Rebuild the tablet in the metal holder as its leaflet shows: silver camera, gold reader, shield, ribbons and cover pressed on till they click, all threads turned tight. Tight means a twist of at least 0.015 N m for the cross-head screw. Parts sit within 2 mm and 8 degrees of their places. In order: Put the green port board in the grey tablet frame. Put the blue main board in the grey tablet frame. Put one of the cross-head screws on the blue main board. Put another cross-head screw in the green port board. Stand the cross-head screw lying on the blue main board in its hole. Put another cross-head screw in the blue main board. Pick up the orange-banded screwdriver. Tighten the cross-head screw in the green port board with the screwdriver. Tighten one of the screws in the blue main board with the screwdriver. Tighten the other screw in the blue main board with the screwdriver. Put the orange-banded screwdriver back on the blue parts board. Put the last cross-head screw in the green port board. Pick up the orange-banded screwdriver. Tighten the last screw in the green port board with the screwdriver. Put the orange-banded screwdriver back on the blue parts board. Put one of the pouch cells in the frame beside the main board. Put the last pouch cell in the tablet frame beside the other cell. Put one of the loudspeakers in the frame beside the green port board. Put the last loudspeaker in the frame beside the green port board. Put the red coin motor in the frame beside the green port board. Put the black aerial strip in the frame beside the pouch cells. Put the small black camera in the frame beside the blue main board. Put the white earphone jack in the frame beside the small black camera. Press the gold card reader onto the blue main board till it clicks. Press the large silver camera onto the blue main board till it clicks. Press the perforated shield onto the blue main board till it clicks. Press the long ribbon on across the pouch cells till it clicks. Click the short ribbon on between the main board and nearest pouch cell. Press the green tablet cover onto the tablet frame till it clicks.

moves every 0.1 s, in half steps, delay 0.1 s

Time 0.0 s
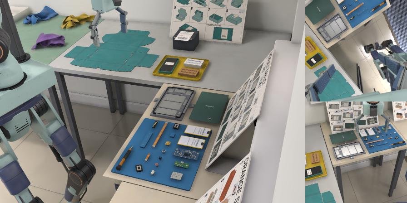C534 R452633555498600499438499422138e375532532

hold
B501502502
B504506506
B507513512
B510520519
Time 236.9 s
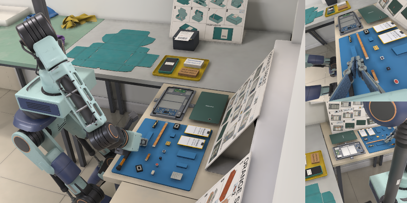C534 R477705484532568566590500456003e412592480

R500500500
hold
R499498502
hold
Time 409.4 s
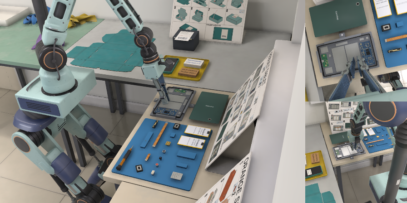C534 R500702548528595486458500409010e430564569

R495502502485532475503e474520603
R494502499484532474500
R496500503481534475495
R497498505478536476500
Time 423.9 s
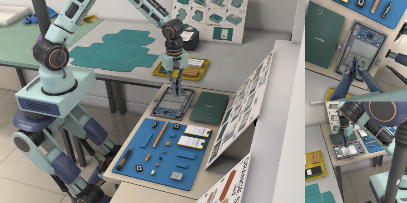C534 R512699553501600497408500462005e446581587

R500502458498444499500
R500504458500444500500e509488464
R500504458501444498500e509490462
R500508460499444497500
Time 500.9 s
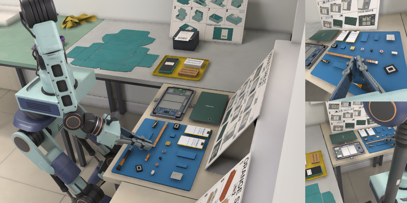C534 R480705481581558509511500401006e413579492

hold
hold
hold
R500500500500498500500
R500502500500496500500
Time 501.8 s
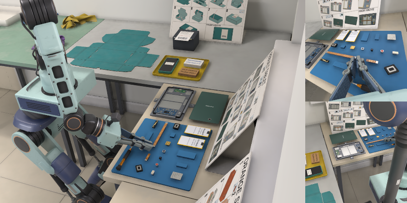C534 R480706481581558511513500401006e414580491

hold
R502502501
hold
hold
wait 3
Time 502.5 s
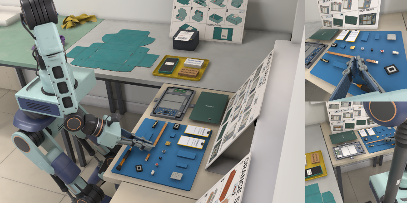C534 R480706481581558511513500401006e414580491

R500500500
hold
R497498501499502502500
R497498501498506504500
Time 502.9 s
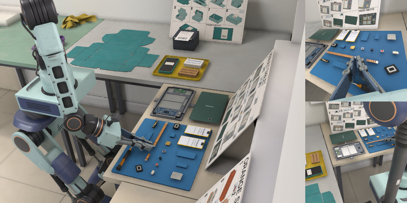C534 R480706481580559510513500401006e414580491

hold
hold
hold
hold
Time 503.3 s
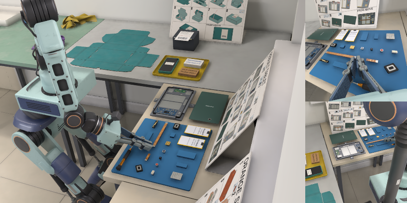C534 R480706481580560508511499401006e414579492

hold
hold
hold
hold
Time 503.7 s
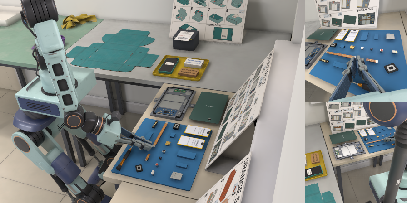C534 R480706481580560508511499401006e414579492

hold
hold
hold
hold
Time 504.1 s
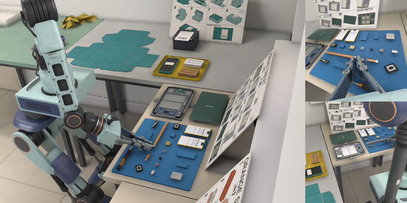C534 R480706481580560508511499401006e414579492

hold
R500500500500500500505
hold
hold
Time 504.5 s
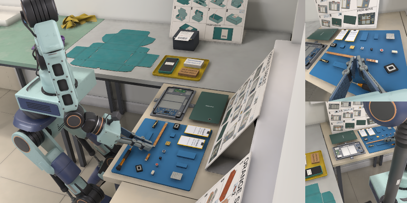C534 R480706481580560508511499401011e414579492

R500500500500500500497
hold
hold
hold
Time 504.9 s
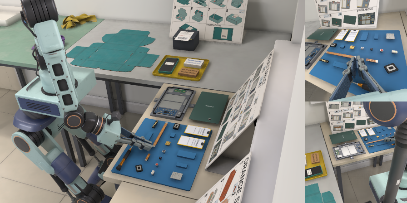C534 R480706481580560508511499401005e414579492

hold
R500500500498500499500e529502510
R500500500497500496500e549504517
Re536504513
hold
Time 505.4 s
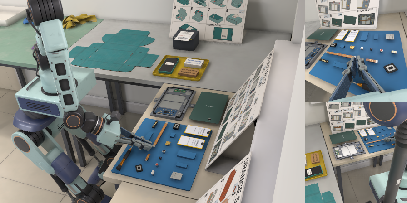C534 R480706481581559508511498401005e421580495

hold
hold
hold
R500502500500498500500
R500504500
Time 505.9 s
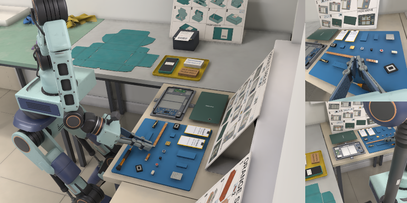C534 R480706481581559508511498401005e421580495

hold
hold
hold
hold
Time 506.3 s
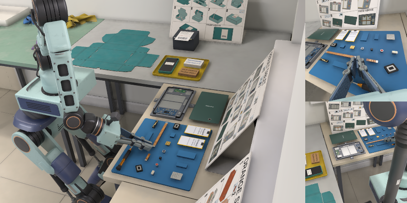C534 R480706481581558508512498401005e421580494

hold
R501504498e511504501
Re513504502
hold
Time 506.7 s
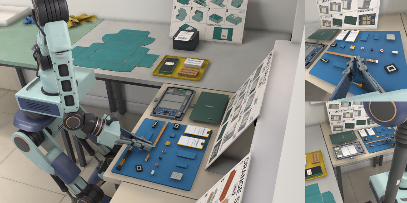C534 R480706481581558508512498401005e422580495

hold
hold
hold
hold
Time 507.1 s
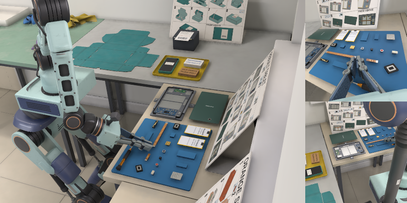C534 R480706481581558509512498401005e422580495

hold
hold
hold
hold
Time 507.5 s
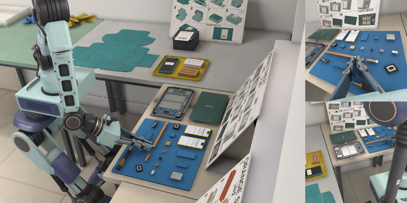C534 R480706481581558509512498401005e422580495

hold
hold
R500502500
hold
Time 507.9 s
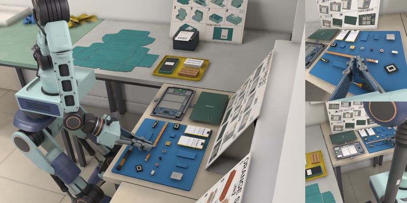C534 R480706481581558508512498401005e422580495

hold
hold
hold
hold
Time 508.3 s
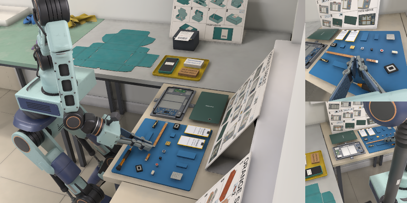C534 R480706481581558508512498401005e422580495

hold
hold
hold
R500502500502500501500
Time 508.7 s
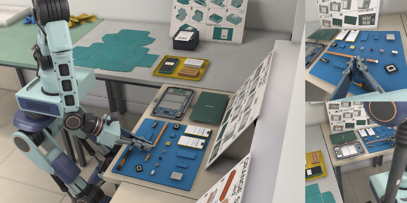C534 R480706481581558508512498401005e422580495

hold
R500504500
hold
hold
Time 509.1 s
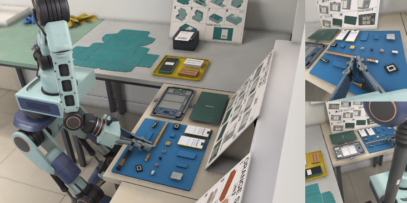C534 R480706481581558509512499401005e422580495

hold
hold
hold
hold
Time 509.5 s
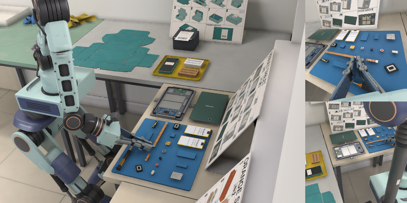C534 R480706481581558509512499401005e422580495

hold
hold
hold
R500502500
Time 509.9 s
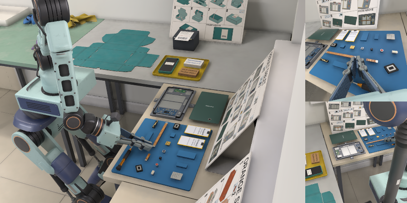C534 R480706481581558509512499401004e422580495

hold
hold
hold
hold
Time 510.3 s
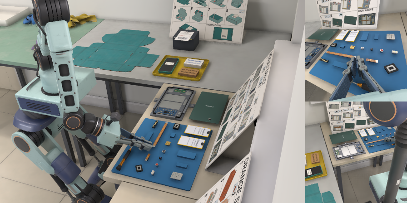C534 R480706481581558509512499401005e422580495

hold
hold
R500500500
hold
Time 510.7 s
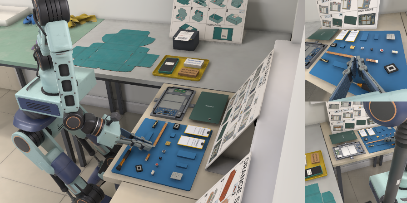C534 R480706481581558509512499401005e422580495

hold
hold
hold
hold
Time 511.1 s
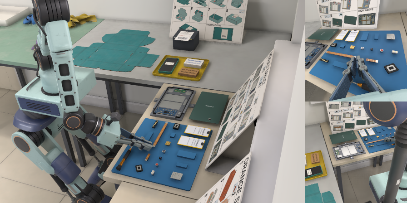C534 R480706481581558509512499401005e422580495

R500498500
hold
R502498501499500502500
R503500499500498504500
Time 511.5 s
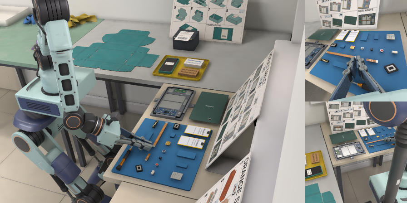C534 R480706481580559509512499401005e422579496

R503500499500498504500
hold
hold
hold
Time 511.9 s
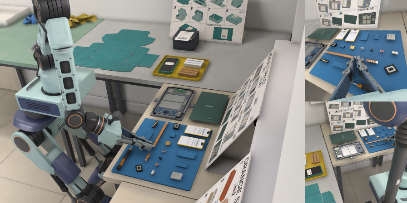C534 R480706481579561509512499401005e422579497

hold
hold
hold
hold
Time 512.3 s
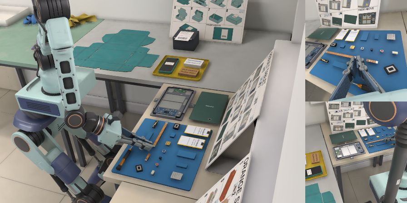C534 R480706481579561509512499401005e422579497

hold
hold
hold
hold
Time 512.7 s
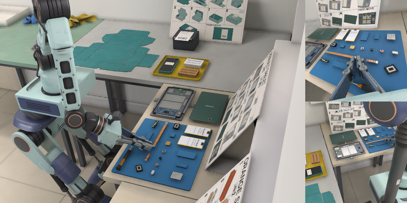C534 R480706481579561509512499401005e422579497

hold
R500500500501498503500
R499502502500494504500
hold
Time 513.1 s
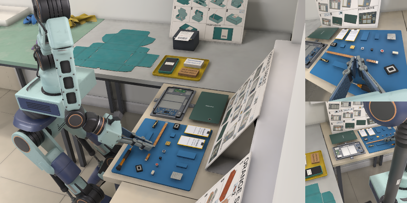C534 R480706481578562511514499401005e423578497

hold
hold
hold
hold
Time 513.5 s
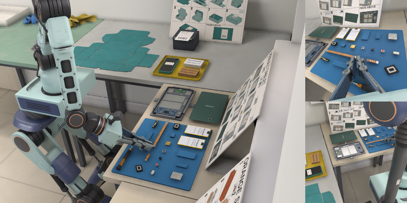C534 R480706481578562511515499401005e423578497

hold
hold
hold
hold
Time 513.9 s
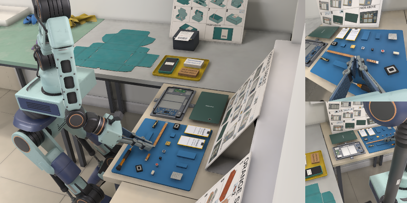C534 R480706481578562511515499401005e423578497

hold
hold
hold
hold
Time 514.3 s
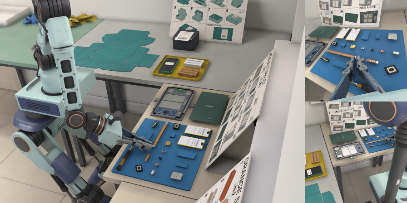C534 R480706481578562511515499401005e423578497

hold
hold
hold
hold
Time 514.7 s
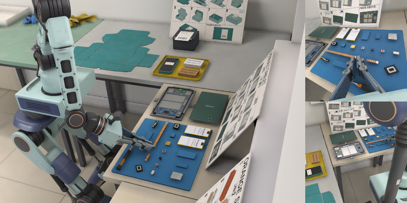C534 R480706481578562511515499401005e423578497

hold
hold
hold
hold
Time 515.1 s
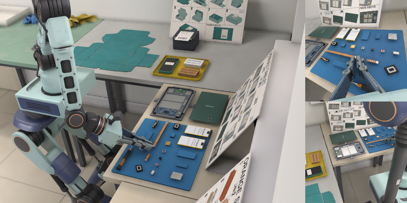C534 R480706481578562511515499401005e423578497

hold
hold
hold
hold
